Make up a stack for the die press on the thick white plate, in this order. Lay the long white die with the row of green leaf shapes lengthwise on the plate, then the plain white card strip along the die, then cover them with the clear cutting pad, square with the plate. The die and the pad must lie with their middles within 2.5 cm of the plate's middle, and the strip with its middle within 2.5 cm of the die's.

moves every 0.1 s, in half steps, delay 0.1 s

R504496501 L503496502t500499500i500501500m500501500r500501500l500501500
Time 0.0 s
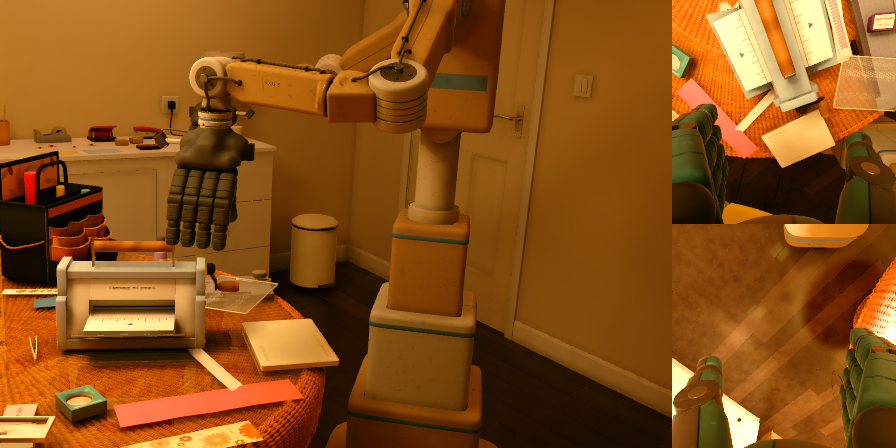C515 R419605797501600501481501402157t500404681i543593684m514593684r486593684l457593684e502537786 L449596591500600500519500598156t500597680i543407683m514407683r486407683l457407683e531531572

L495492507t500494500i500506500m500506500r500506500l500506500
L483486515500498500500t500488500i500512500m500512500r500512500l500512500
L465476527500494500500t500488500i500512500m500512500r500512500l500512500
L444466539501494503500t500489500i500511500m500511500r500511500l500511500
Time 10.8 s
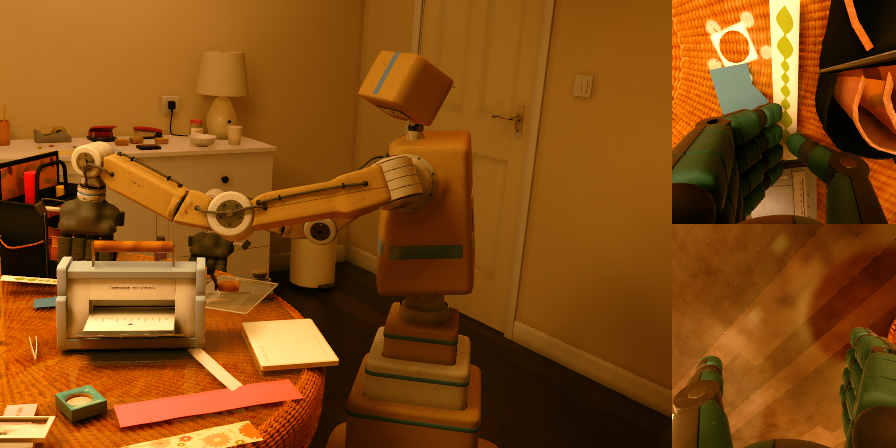C515 R419702797501600501481501402157t500404681i543593684m514593684r486593684l457593684e501645789 L368646656487599503482495598004t500517680i543488683m514488683r486488683l457488683e454606643

L507472500502498518500
L504482501500500510500
hold
hold
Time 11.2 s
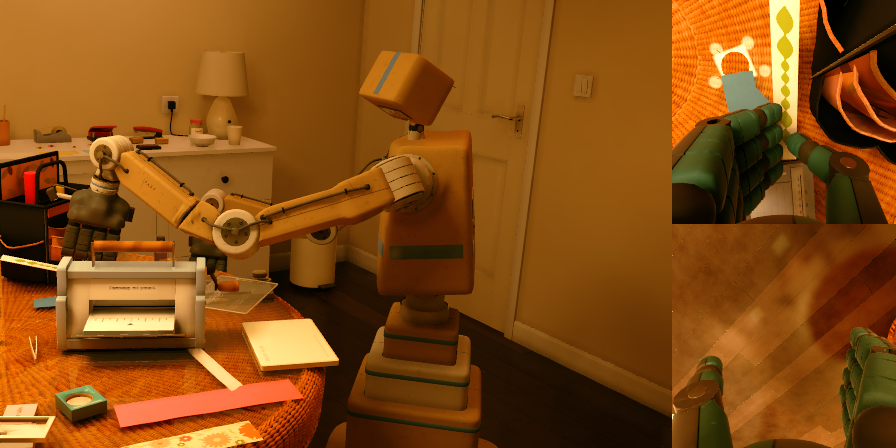C515 R419702797501600501481501402157t500404681i543593684m514593684r486593684l457593684e501645790 L368641656476597502482493598004t500517680i543488683m514488683r486488683l457488683e457614638

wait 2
L504496501
hold
L507494500
L509492501
hold
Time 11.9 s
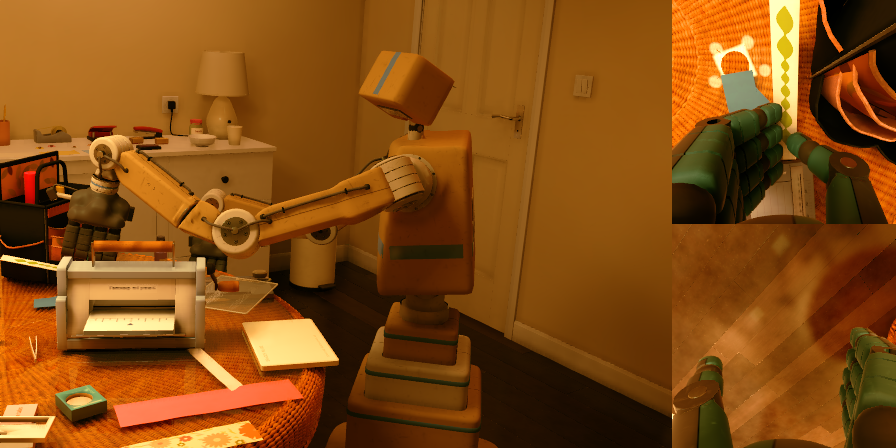C515 R419702797501600501481501402157t500404681i543593684m514593684r486593684l457593684e501645789 L369641656477597503482493598004t500517680i543488683m514488683r486488683l457488683e457614638

hold
hold
R502496501
R502490501e489482498 L504490501e496484509
R503480499e491472499 L504480501e498474511
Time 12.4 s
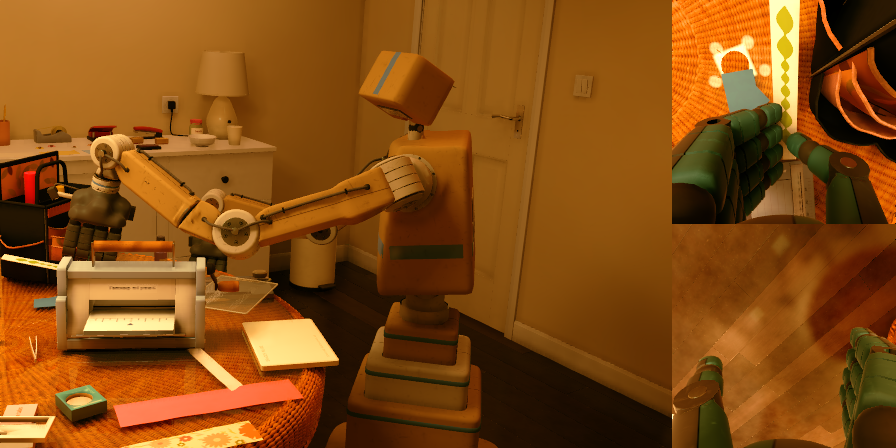C515 R419702797501600501481501402157t500404681i543593684m514593684r486593684l457593684e501645789 L369641656477597503482493598004t500517680i543488683m514488683r486488683l457488683e457614637

R503472499e491462496 L504470501e499464512
R503466499e491454496 L504464501e499456512
R502460501e491446496 L502458501502500501500e501448513
R502452501e491442496 L502452501e501444513
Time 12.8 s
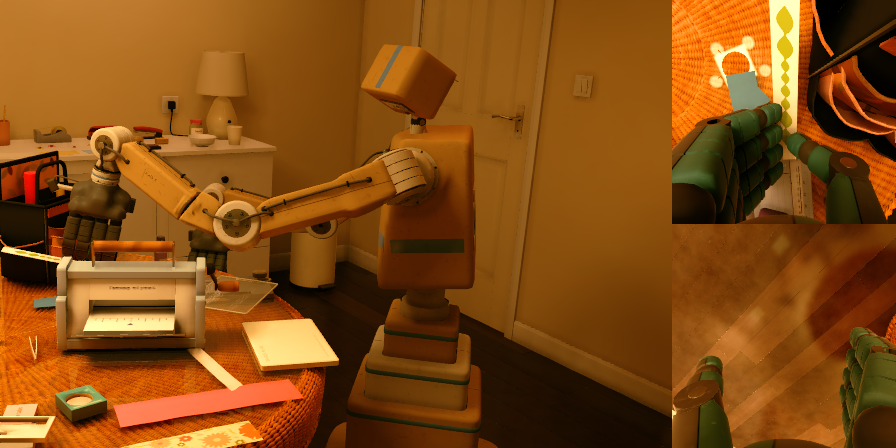C515 R419698797501600501481501402157t500404681i543593684m514593684r486593684l457593684e501639789 L369637656477597503482493598004t500517680i543488683m514488683r486488683l457488683e458608638

R503446499e492442497 L504446501e500440514
R503452499499500502500e492444497 L504452501e500444514
R504458501e492444494 L504456501e500446514
R504460501500500500500e492442494 L504458501e500446514
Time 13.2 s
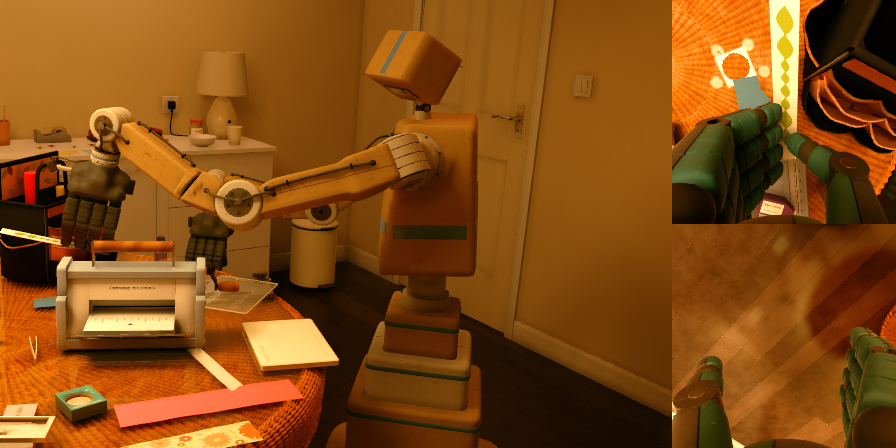C515 R419686797500600501481500402157t500404681i543593684m514593684r486593684l457593684e501629789 L369625656476597503482492598004t500517680i543488683m514488683r486488683l457488683e459597638

R503456499e489440495 L503456502499500502500e500444514
R503456499e489440495 L504456501e500444514
R503456499e489440495 L504456501e501442513
R504456501e489440495 L504454501e498440513
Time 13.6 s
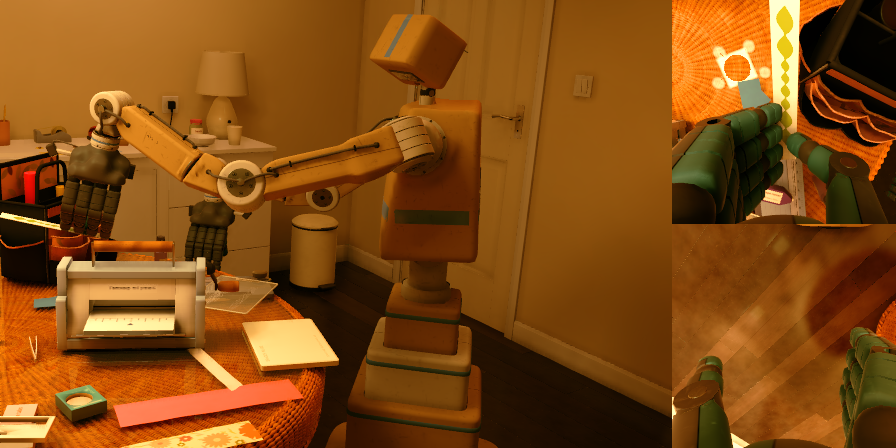C515 R419677797500600501481501402157t500404681i543593684m514593684r486593684l457593684e502619788 L369616656476597503482493598004t500517680i543488683m514488683r486488683l457488683e460587639

R504456501e489440495 L504456501e499442512
R504456501e489440495 L504456501e498442513
R503458499e487440494 L504458501e498442513
R503456499e486440495 L504454501e498440513
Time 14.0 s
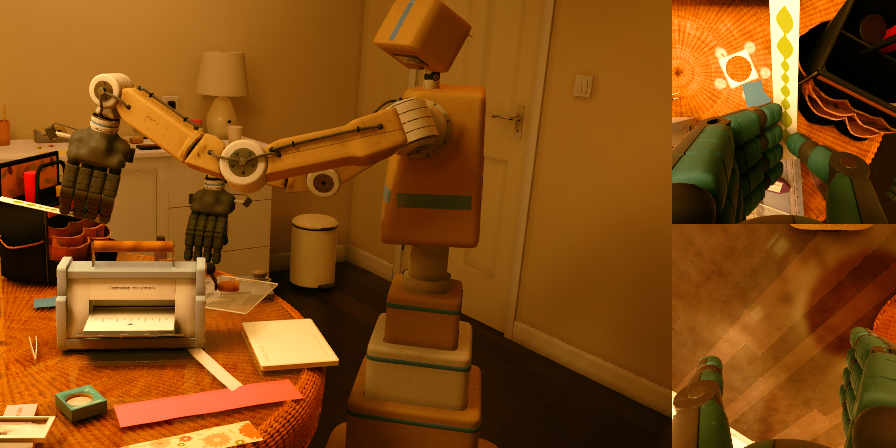C515 R419668797500600501481501402157t500404681i543593684m514593684r486593684l457593684e502608788 L369607656476597503482493598004t500517680i543488683m514488683r486488683l457488683e460576640

R503456499e488440496 L504456501e498442513
R504454501e488440496 L506454502e498440513
R506456499e488438496 L506456502e498442513
R506456499e486436495 L504454501e498440513
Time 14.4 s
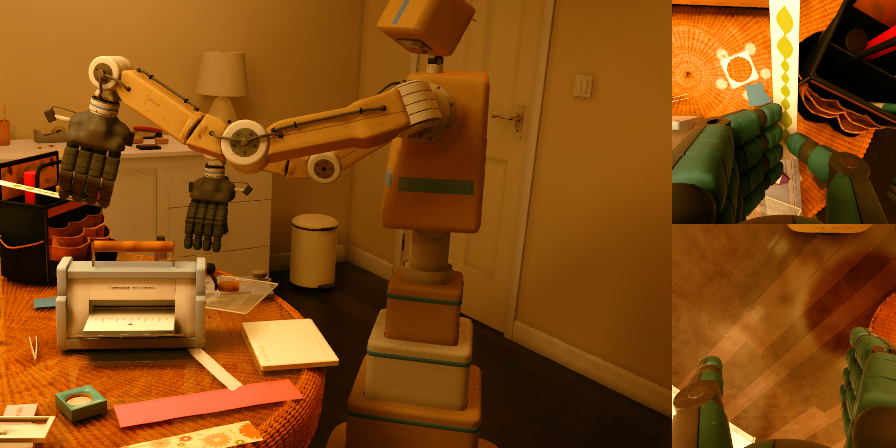C515 R419659797500600501481501402157t500404681i543593684m514593684r486593684l457593684e502598788 L369598656476597503482493598004t500517680i543488683m514488683r486488683l457488683e461566640

R504454501e486436495 L504454501e498438513
R504450501500500500500e485436497 L504450501e495436514
R504454501e486438495 L504454501e496438512
R504454501e486438495 L504454501500500500500e496438512
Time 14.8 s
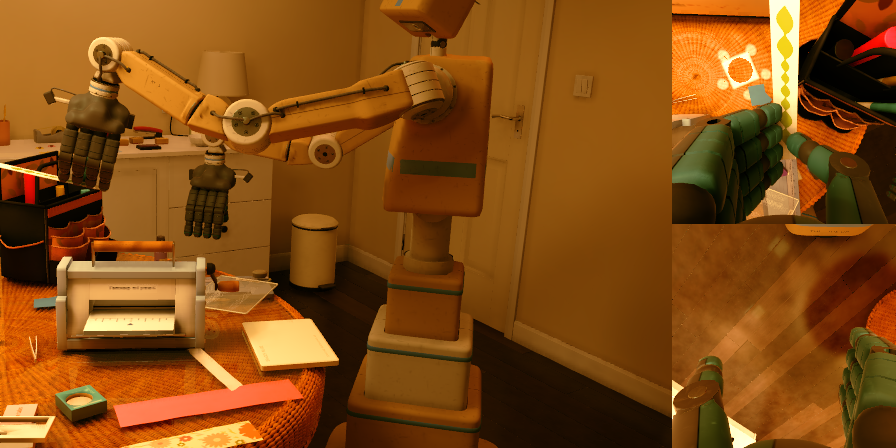C515 R419650797500600501481501402157t500404681i543593684m514593684r486593684l457593684e502587787 L369588656476597503482493598004t500517680i543488683m514488683r486488683l457488683e462556641

R504456501e486438495 L507456500e496440512
R504454501e486438495 L506454502e496440512
R506456499e486438495 L506456502e496440512
R506454499e486438495 L504454501e496438512
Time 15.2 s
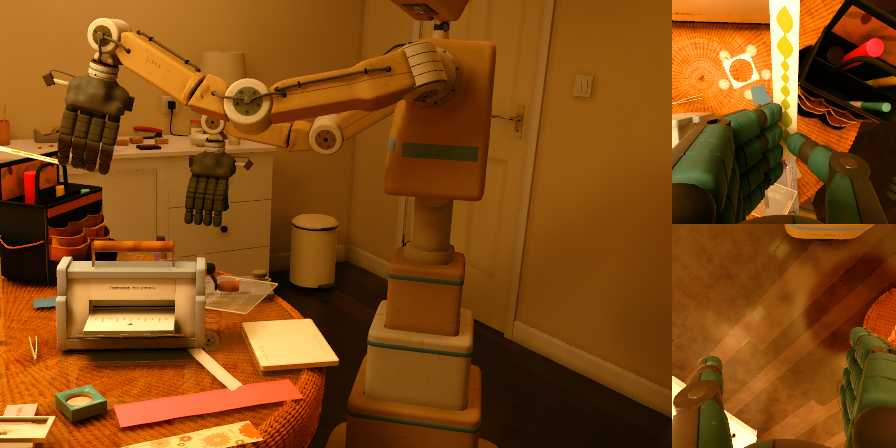C515 R419640797500600501481501402157t500404681i543593684m514593684r486593684l457593684e502577787 L369579656477597503482493598004t500517680i543488683m514488683r486488683l457488683e462546641

R504452501e485436497 L506454499e496438512
R504452501e485436497 L507452500e496438512
R504456501e483436496 L506456502e496440512
R506464499e485436494 L506462502e496444512
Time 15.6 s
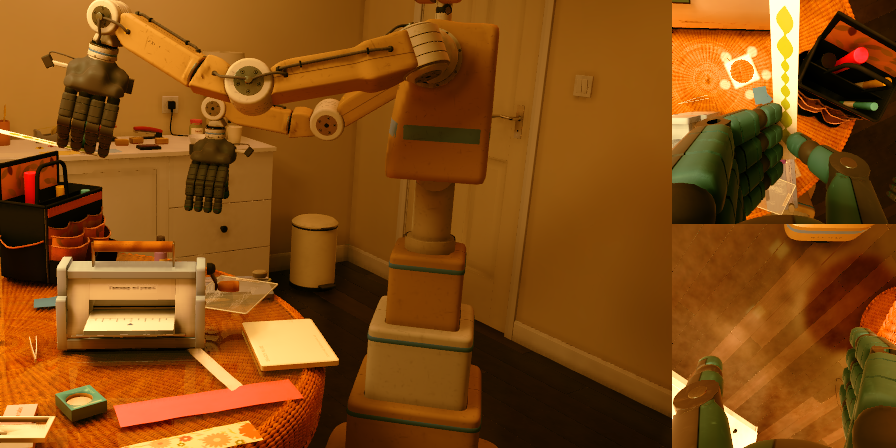C515 R419631797500600501481501402157t500404681i543593684m514593684r486593684l457593684e502567787 L369570656477597503482493598004t500517680i543488683m514488683r486488683l457488683e462535641

R504472501e485444494 L506472502e496452512
R504478501500500500500e485458497 L504478501e495462514
R507486500e485474497 L504486501
hold
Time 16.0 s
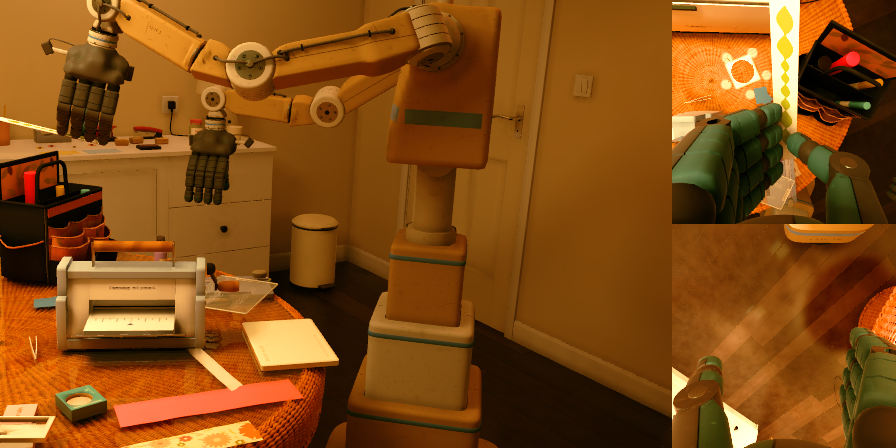C515 R419625797500600501481501402157t500404681i543593684m514593684r486593684l457593684e502559786 L369564656477597503482493598004t500517680i543488683m514488683r486488683l457488683e463529641

R504494501
hold
hold
hold
L516504494499504497500
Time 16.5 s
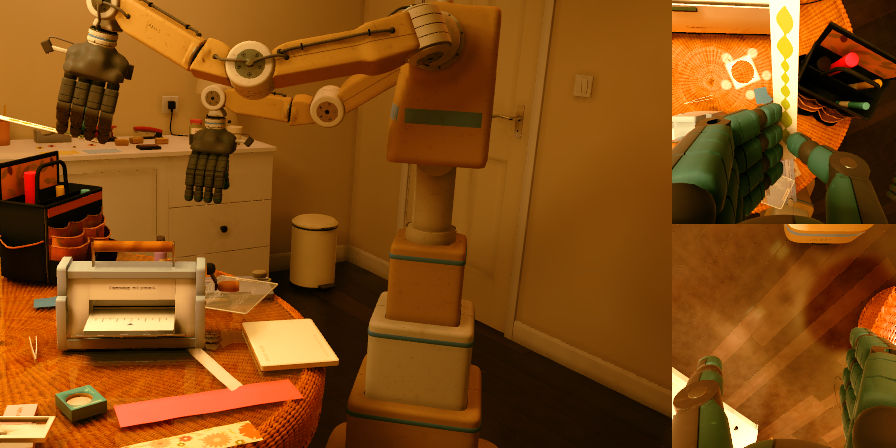C515 R419625797501600501481501402157t500404681i543593684m514593684r486593684l457593684e502559786 L369564656477597503482493598004t500517680i543488683m514488683r486488683l457488683e463528641

L527514485497508493500
L538526473497514491500
L548538463496520488500
L559550453497526486500
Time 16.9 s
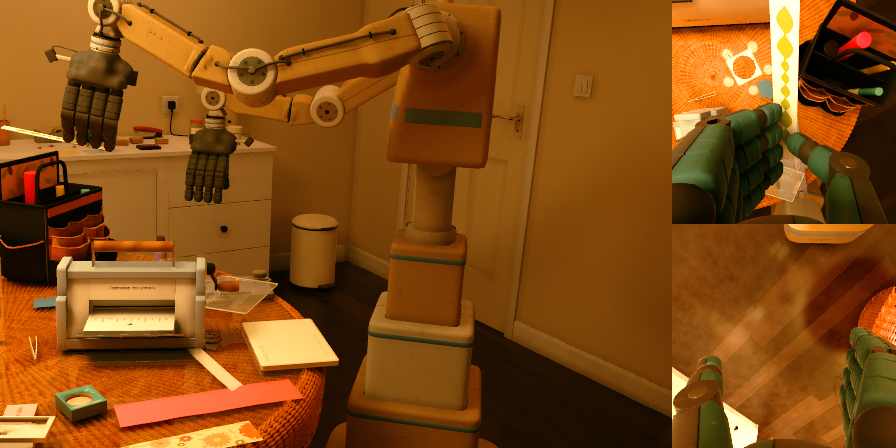C515 R419625797501600500481501402157t500404681i543593684m514593684r486593684l457593684e502559786 L375569652482598503490496599004t500517680i543488683m514488683r486488683l457488683e464532639

L567556449499530487500
L571556447501532491500
L572554448503534495500
L577550449502534497500
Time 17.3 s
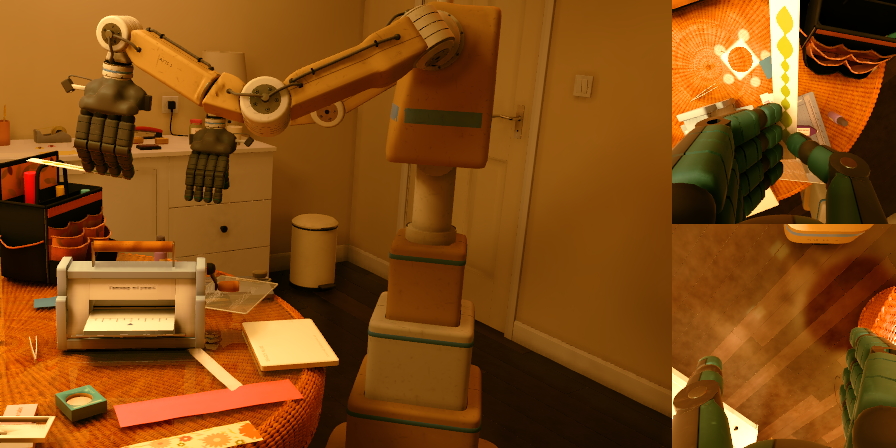C515 R419625797501600501481501402157t500404681i543593684m514593684r486593684l457593684e502559786 L389582641490599505514496599004t500517680i543488683m514488683r486488683l457488683e471545627

L580546451501534498500
L585538454501534498500
L590532458500534500500
L592526462498534499500
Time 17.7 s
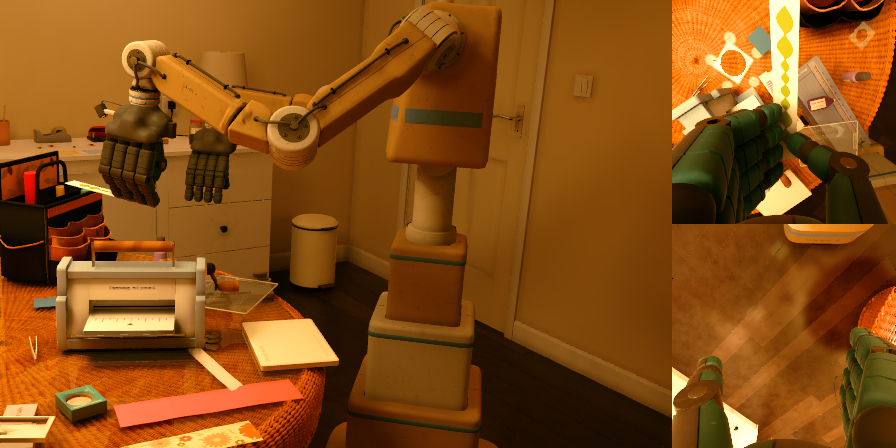C515 R419625797501600501481501402157t500404681i543593684m514593684r486593684l457593684e502558787 L407592630492599507539496592004t500517680i543488683m514488683r486488683l457488683e486557610

L594522463497536498500
L594516466497536498500
L596516467495534497500
L598518468493534495500
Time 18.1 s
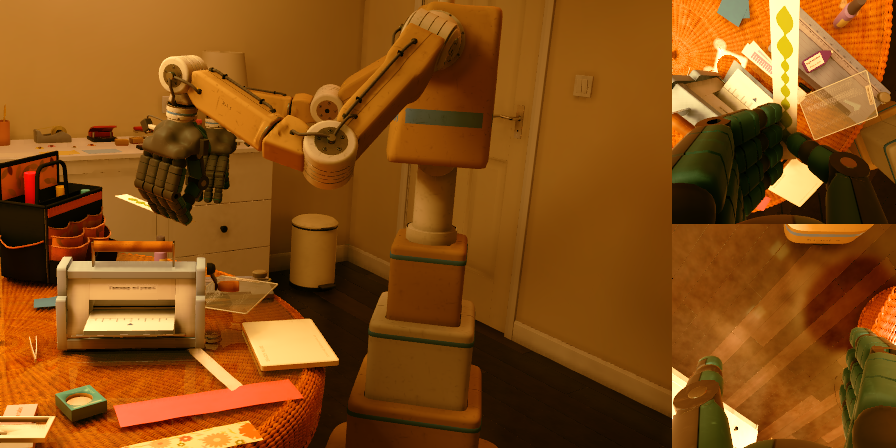C515 R419625797501600500481501402157t500404681i543593684m514593684r486593684l457593684e502558787 L428598622494600506563500578004t500517680i543488683m514488683r486488683l457488683e503562594

L598520468493534495500
L596522467495532494500
L596528467496530492500
L592536462496528492500
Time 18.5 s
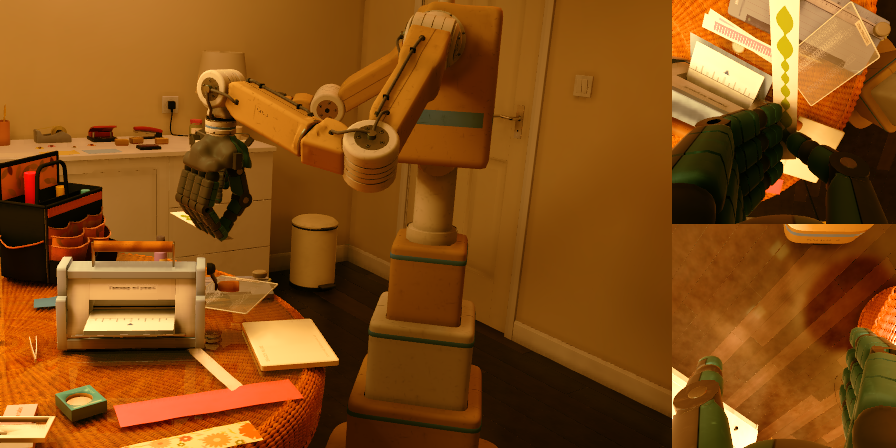C515 R419624797501600500481501402157t500404681i543593684m514593684r486593684l457593684e502558787 L449603615498600501581501559004t500517680i543488683m514488683r486488683l457488683e521559580

L590544458497528493500
L585552451499524494500
L578558447501520496500
L571562440502516497500
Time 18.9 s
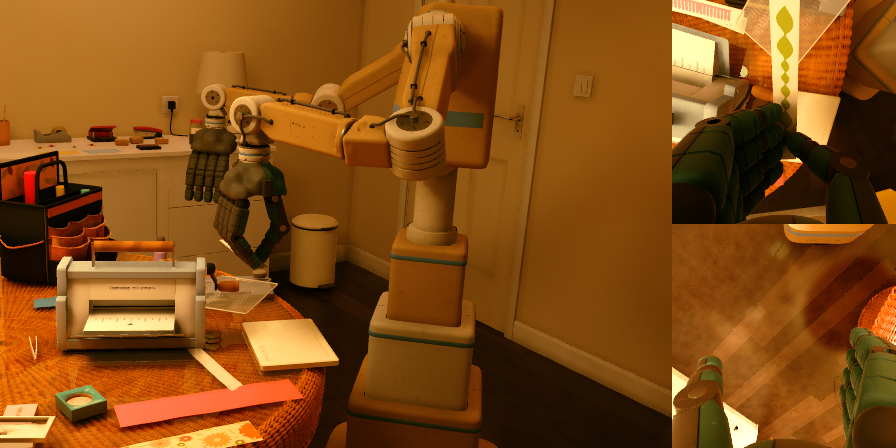C515 R419624797501600500481501402157t500404681i543593684m514593684r486593684l457593684e502558786 L468615605502600499591499541004t500517680i543488683m514488683r486488683l457488683e539551569

L567564435501514498500
L562566431500510500500
L559566429501508503500
L552566432502506504500
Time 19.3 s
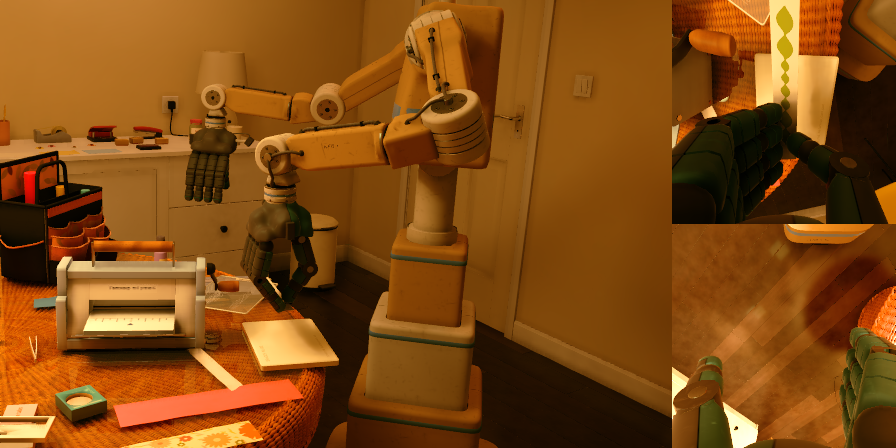C515 R419624797501600500481501402157t500404681i543593684m514593684r486593684l457593684e501557787 L482631591503600500595497532004t500517680i543488683m514488683r486488683l457488683e554542564

L545564441502504501500
L529558464500502500500
L515548486
L506534499499500502500
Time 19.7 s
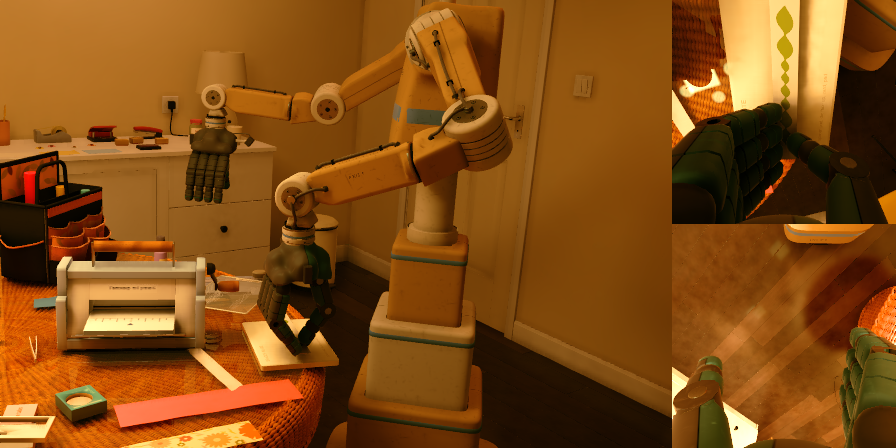C515 R419624797500600501481501402157t500404681i543593684m514593684r486593684l457593684e501557787 L490646580502600501596497529004t500517680i543488683m514488683r486488683l457488683e564544566

L503520502
L502508501
hold
hold
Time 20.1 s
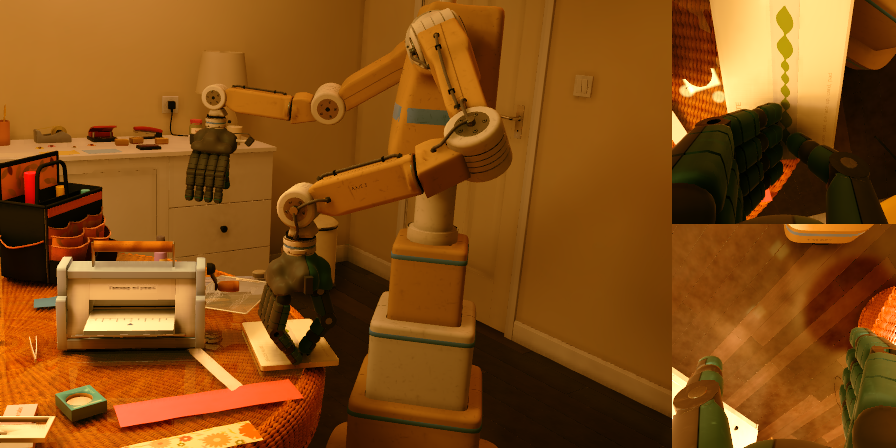C515 R419624797500600500481501402157t500404681i543593684m514593684r486593684l457593684e501557786 L490649580502600501596498529004t500517680i543487683m514487683r486487683l457487683e565550568

hold
L502502501
L502496501
Lt500487494i500504498m500504498r500504498l500504498
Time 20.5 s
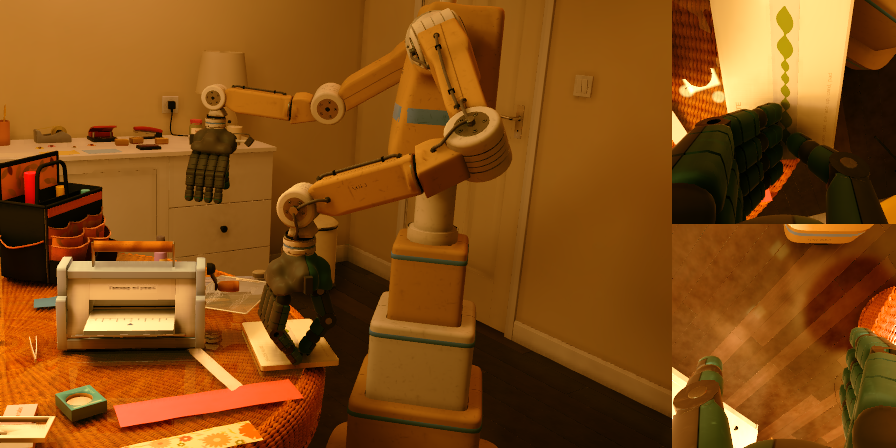C515 R419625797501600501481501402157t500404681i543593684m514593684r486593684l457593684e501557786 L490649580502600501596498529004t500517680i543488683m514488683r486488683l457487683e565550568

L503496502t500497498i500498499m500498499r500498499l500498499
Lt500504500i500494500m500494500r500494500l500494500
Lt500506501i500494501m500494501r500494501l500494501
Li500495501m500495501r500495501l500495501
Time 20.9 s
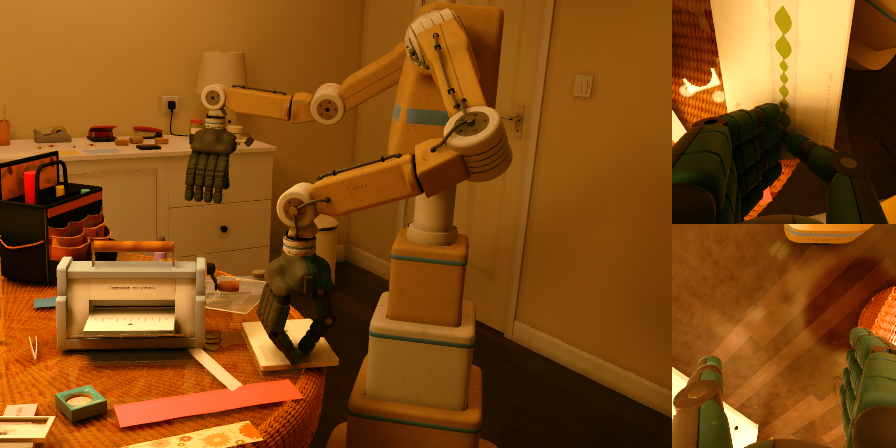C515 R419624797500600501481501402157t500404681i543593684m514593684r486593684l457593684e501557786 L490649580502600501596498529007t500517679i543484683m514484683r486484683l457484683e565549568

L502494501t500504501i500498501m500498501l500498501
L502480501500502500500i500499500m500499500r500498500l500499500
L500464500500508500500r500499500
L489460495499532502500
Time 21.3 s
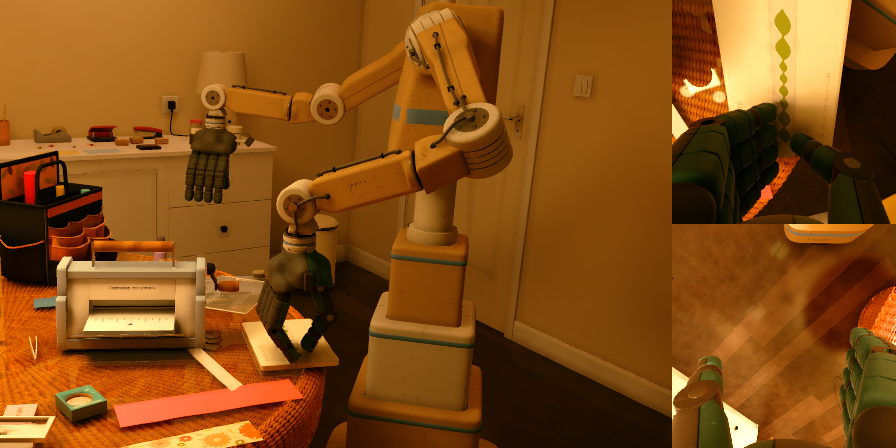C515 R419624797501600501481501402157t500404681i543593684m514593684r486593684l457593684e501557786 L490647580502600501596498528014t500521680i543481684m514481684r486481684l457481684e565548567

L477466491499558502500
L467474487502578501500r500500501
L463484487502588501500r500500501
L463490484499592502500r500500501
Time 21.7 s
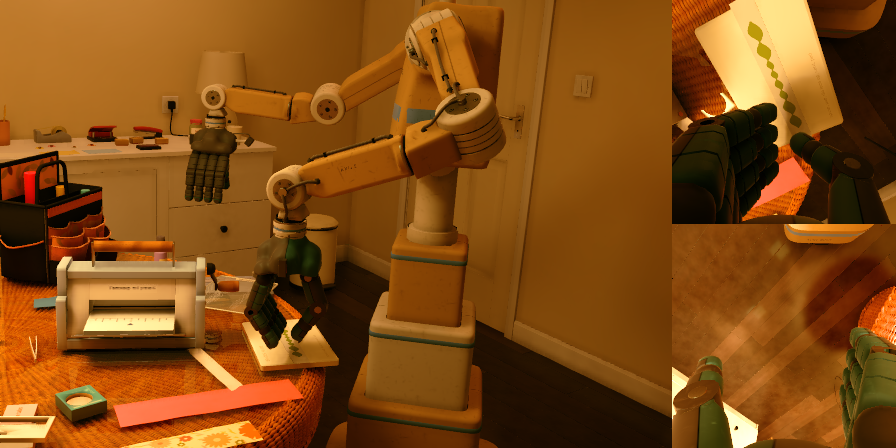C515 R419625797501600501481501402157t500404681i543593684m514593684r486593684l457593684e501557786 L484641577501600500598499480014t500522680i543481683m514481683r486481683l457481683e560542564

L463492487501594503500r500501500
L463494487502594501500r500501500
L463496487499594502500r500501500
R503498502 L463496487499594502500r500501500
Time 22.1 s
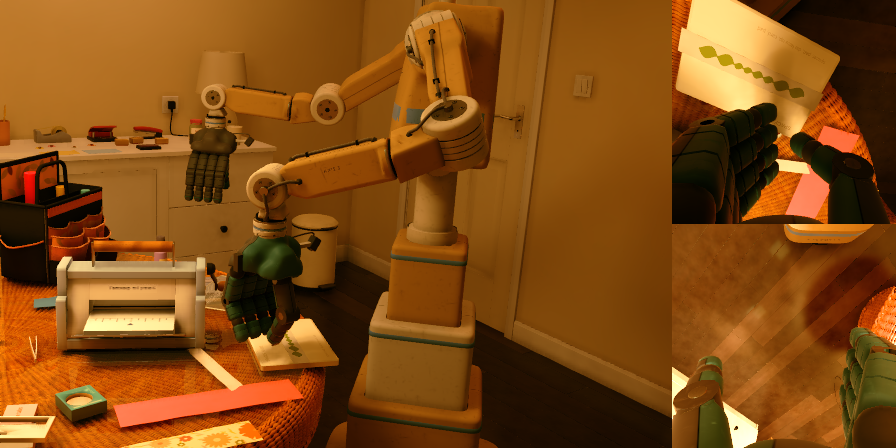C515 R419624797500600501481501402157t500404681i543593684m514593684r486593684l457593684e501557786 L475640574501600501560500420014t500522680i543481683m514481683r486481683l457481683e555545565

L463496487499594502500r500501500
L463498487499594502500r500501500
L463500487497594501500r500501500
R504496501 L462500488496594502500r500501500
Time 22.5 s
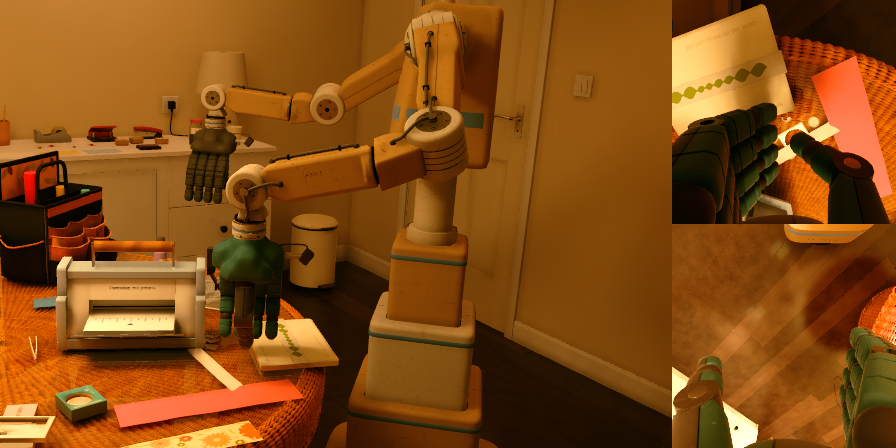C515 R419625797500600501481501402157t500404681i543593684m514593684r486593684l457593684e501557787 L467640570501600501491501400014t500522680i543481683m514481683r486481683l457481683e548550568

L462504488495592504500r500501500
L466506489497582505500r500501500
L472506491495570507500r500501500
L482506495494552505500r500501500
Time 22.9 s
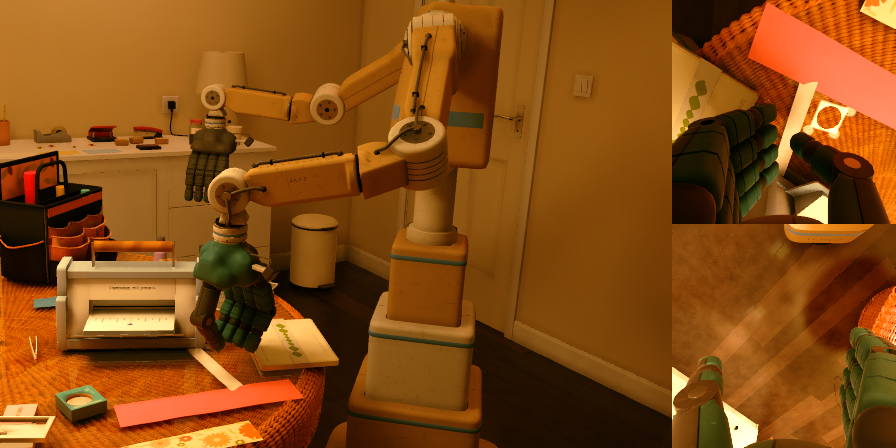C515 R419625797500600501481501402157t500404681i543593684m514593684r486593684l457593684e501558787 L458642567498600499432498427014t500522680i543481683m514481683r486481683l457481683e541555572

L489502498495532504500r500501500
L496498499498514503500r500501500
L500498500499504502500r500501500
Lr500501500
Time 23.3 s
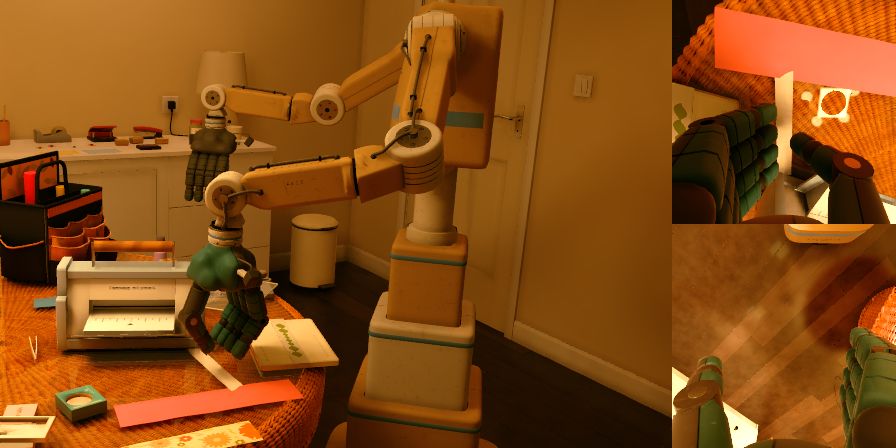C515 R419625797501600501481501402157t500404681i543593684m514593684r486593684l457593684e502558787 L455643566495600497418494444014t500522680i543481683m514481683r486481683l457481683e540557573

Lr500501500
Lr500501500
L504494501r500501500
L503502499r500501500
L501518498r500501500
L500528500r500501500
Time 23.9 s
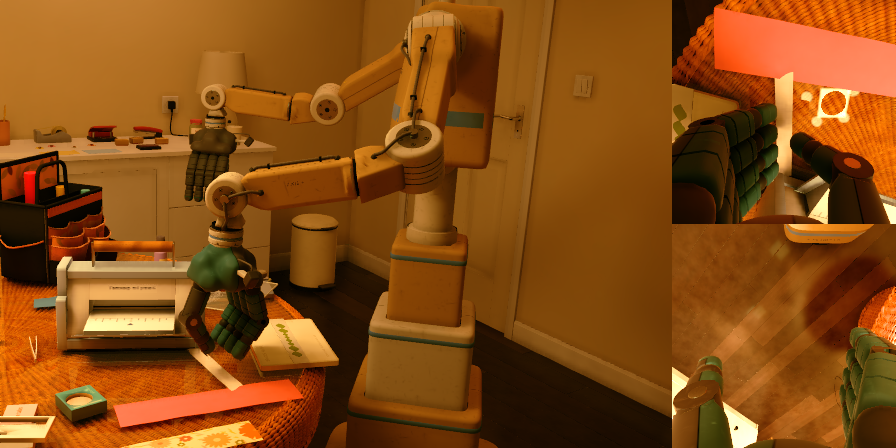C515 R419625797500600501481501402157t500404681i543593684m514593684r486593684l457593684e501557787 L455644566495600497418494444014t500522680i543481683m514481683r486481683l457481683e540557573

L502528501r500501500
L502526501r500501500
L503522502r500501500
L504520501r500501500
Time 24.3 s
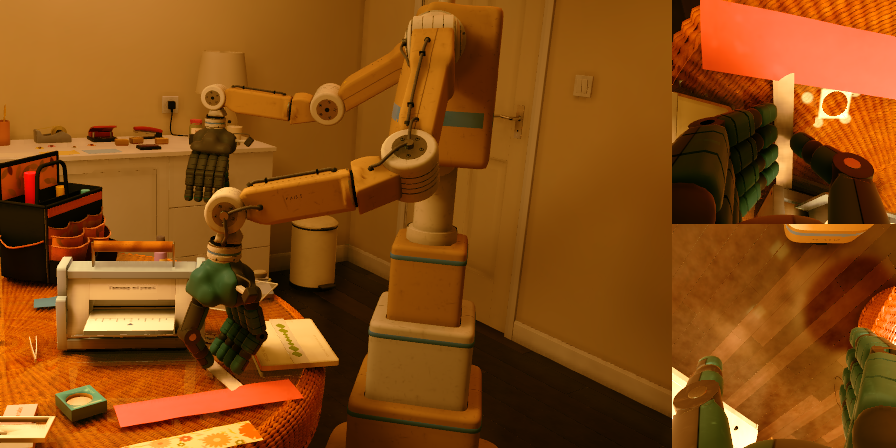C515 R419625797500600501481501402157t500404681i543593684m514593684r486593684l457593684e501557787 L455651566495600497418495444014t500522680i543481683m514481683r486481683l457481683e538562577

L504526501r500499500
L503530499t500495500i500503501m500503501r500503501l500503501
L503530499499500502500
hold
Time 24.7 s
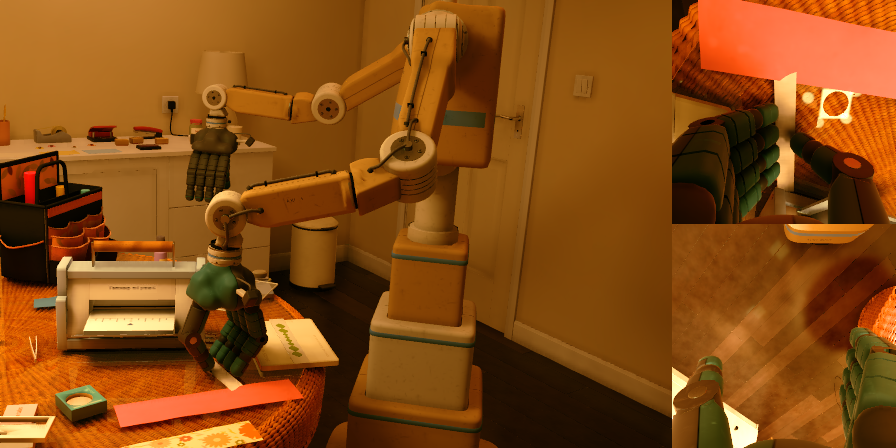C515 R419625797500600500481500402157t500404681i543593684m514593684r486593684l457593684e501557786 L455652566496600497417495444013t500522680i543483682m514483682r486483682l457483682e537563578

Lt500495500i500503501m500503501r500503501l500503501
L499530497t500495500i500503501m500503501r500503501l500503501
Lt500495500i500503501m500503501r500503501l500503501
Lt500495500i500504501m500504501r500504501l500504501
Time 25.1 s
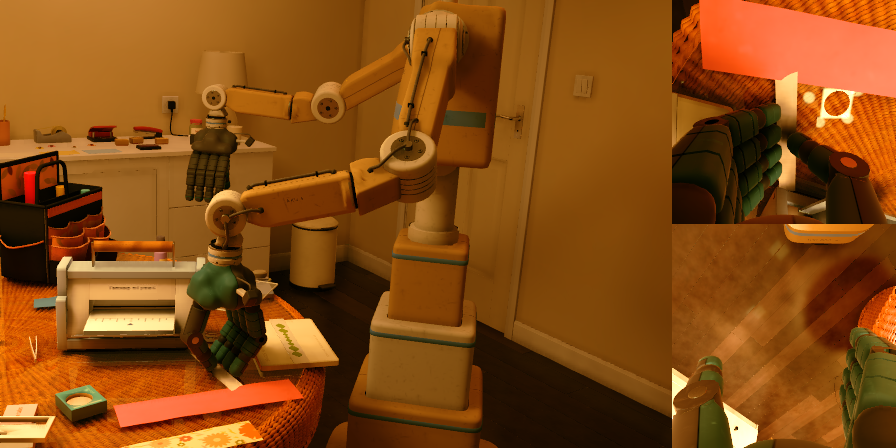C515 R419625797500600500481500402157t500404681i543593684m514593684r486593684l457593684e501556786 L456652567496600498417496444005t500517680i543486683m514486683r486486683l457486683e537563578

Lt500500499i500504500m500504500r500504500l500504500
Lt500501500i500504500m500504500r500504500l500504500
Lt500496499i500500499m500500499r500500499l500500499
Lt500489496i500502499m500502499r500502499l500502499
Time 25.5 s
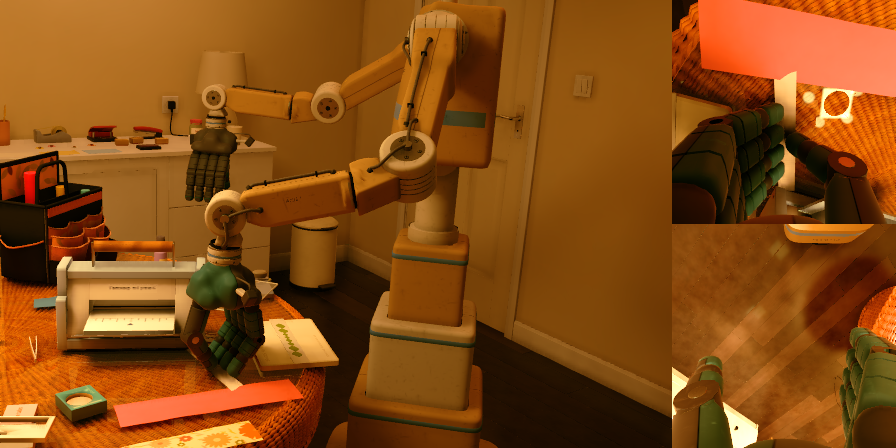C515 R419625797500600500481500402157t500404681i543593684m514593684r486593684l457593684e501556786 L455652567496600497417495444000t500516680i543490683m514490683r486490683l457490683e537563578

Lt500484493i500504498m500504498r500504498l500504498
Lt500484493i500506498m500506498r500506498l500506498
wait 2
L503522495t500481492i500507498m500507498r500507498l500507498
L506516492
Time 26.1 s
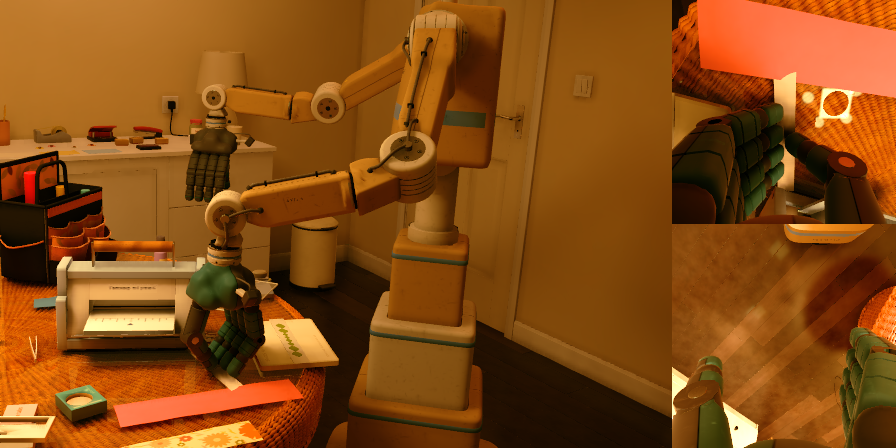C515 R419625797500600500481500402157t500404681i543593684m514593684r486593684l457593684e501557786 L455652566496600497417495444000t500515680i543489683m514489683r486489683l457489683e537563578

L508510488t500481491
L511506484
L516506477
L518504478
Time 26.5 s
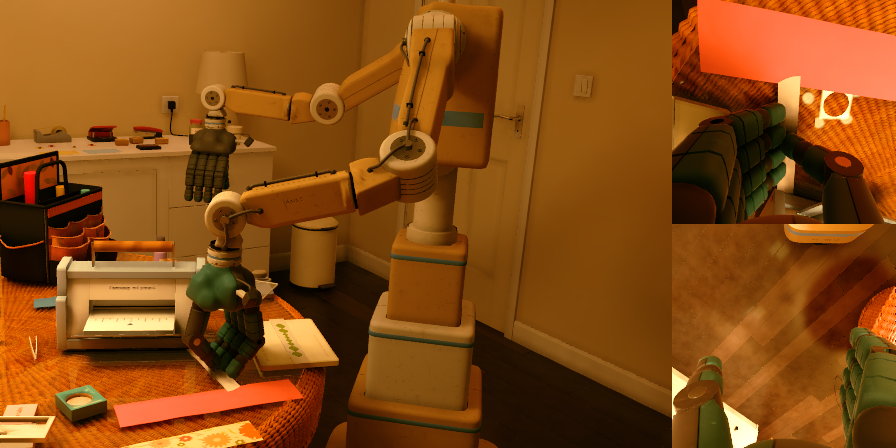C515 R419625797501600500481501402157t500404681i543593684m514593684r486593684l457593684e501557786 L456652565496600498417495444000t500507677i543492682m514492682r486492682l457492682e538562577

L519504479t500489495
L517504483
L512504489
hold
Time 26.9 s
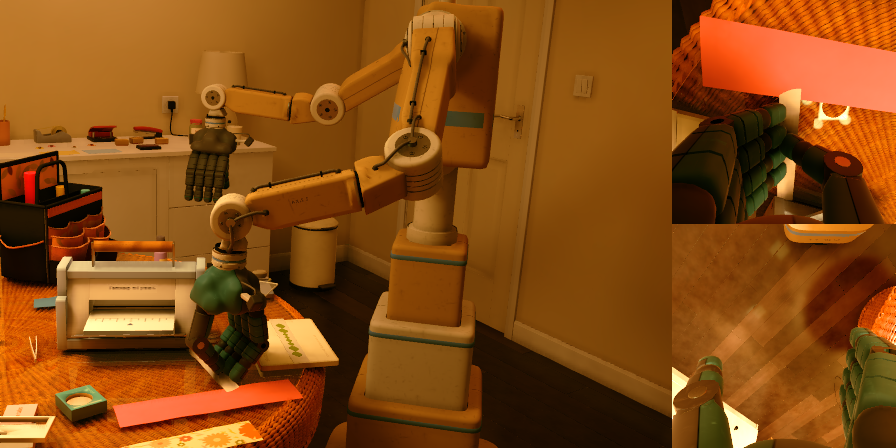C515 R419625797500600501481501402157t500404681i543593684m514593684r486593684l457593684e501557786 L458652562495600497417494444000t500507677i543492682m514492682r486492682l457492682e540561576

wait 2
Lt500491496i500503499m500503499r500503499l500503499
Lt500500499i500497500m500497500r500497500l500497500
Lt500511502i500491501m500491501r500491501l500491501
Lt500514503
Lt500513503i500489502m500490502r500490502l500489502
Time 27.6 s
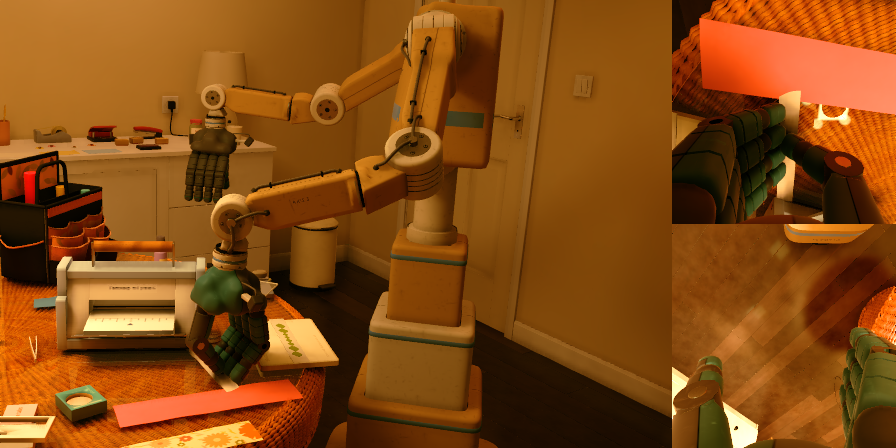C515 R419625797500600501481501402157t500404681i543593684m514593684r486593684l457593684e501557786 L458652561495600497417494444000t500509677i543491682m514491682r486491682l457491682e540560575

Li500489502m500491502r500491502l500489502
Li500490502m500491502r500491502l500490502
Li500491503m500492503r500492503l500491503
L508498503i500492503l500492503
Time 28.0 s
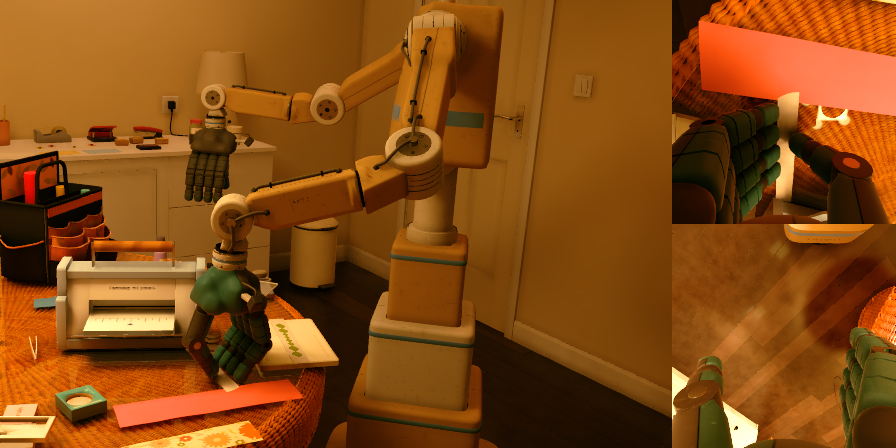C515 R419625797500600501481501402157t500404681i543593684m514593684r486593684l457593684e501557786 L458652561495600497417494444011t500520680i543483682m514483682r486483682l457483682e540560575

L508482503500500500500m500494503
L507464500498510503500
L506446499496526509500i500501499m500502499r500502499l500501499
L504438501495538514500i500504499m500504499r500504499l500504499
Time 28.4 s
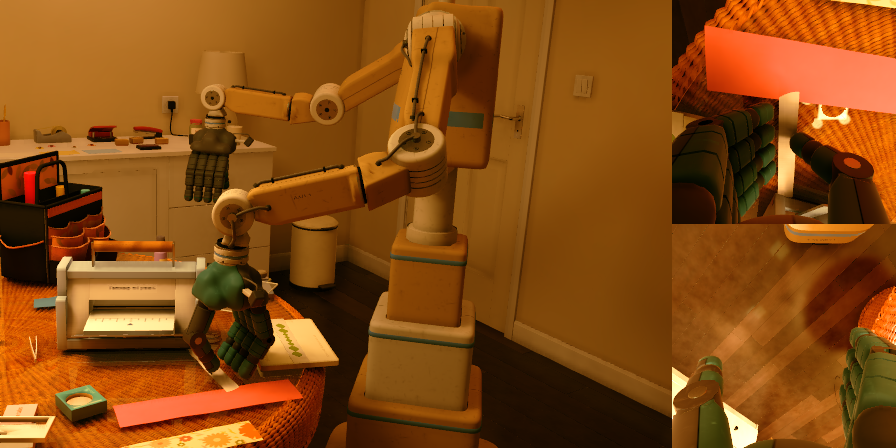C515 R419625797501600501481501402157t500404681i543593684m514593684r486593684l457593684e501557786 L458648561494600496416493446019t500521680i543477685m514477685r486477685l457477685e542557573

L503436502494544515500
L493444507495542514500i500503499m500503499r500503499l500503499
L476458517498532511500
L461474524499518504500
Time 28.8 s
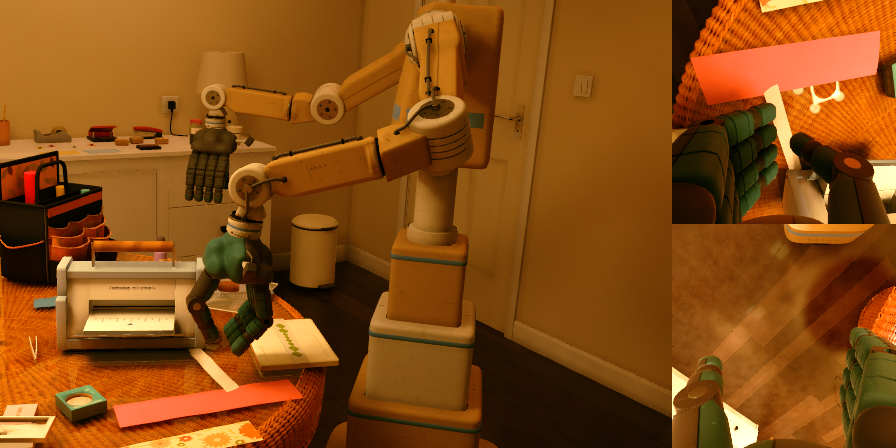C515 R419624797501600501481501402157t500404681i543593684m514593684r486593684l457593684e501557787 L458637561484599495406483472015t500521680i543480684m514480684r486480684l457480684e549544565

L456488528501506503500
L458496529
L459496528500500500500
L463496528
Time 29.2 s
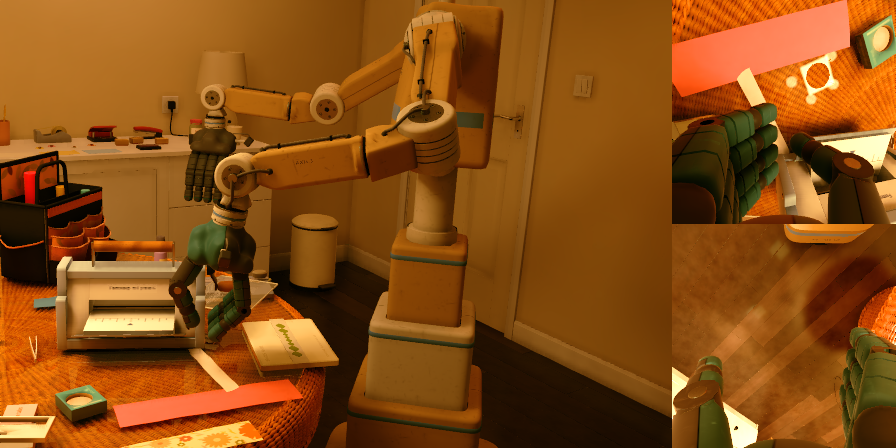C515 R419625797501600501481501402157t500404681i543593684m514593684r486593684l457593684e501557786 L448633567479598497404479483014t500521680i543481683m514481683r486481683l457481683e543548568

L472496529
L484496530
L491494530
L493494534
